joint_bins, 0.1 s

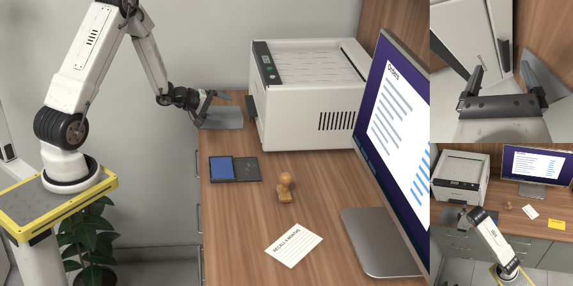R joints -10 39 119 53 -53 -104, 623 -34 104, 76 -52 -39, -28 28 -92, 68. Camera -328 -849 811, 62 55 -55, 66 -75 0

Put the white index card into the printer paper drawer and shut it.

127 134 121 132 127 123 173
